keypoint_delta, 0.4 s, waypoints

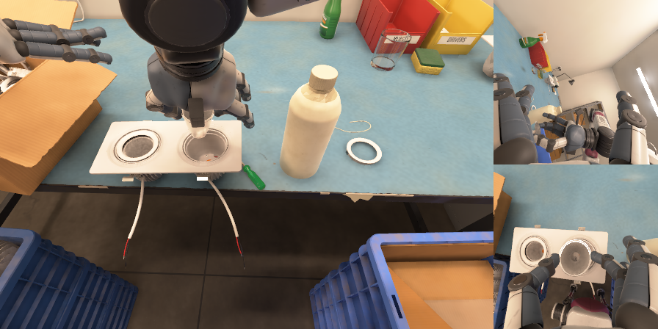R -74 242 287, -15 87 48, 98 8 17, 45, tips 0 -33 145, 23 78 145, 0 30 147, -23 78 145. L -239 106 364, 82 -20 54, 0 -94 -34, 126, tips 0 76 145, 23 -100 131, 0 -74 147, -23 -100 132. Camera 1158, 0 80 60, 100 0 0

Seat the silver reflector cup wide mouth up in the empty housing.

R493540498529505504500495500t500508498i500500500m500487497r500500500 Lt500500500i500497497m500500500r500496496
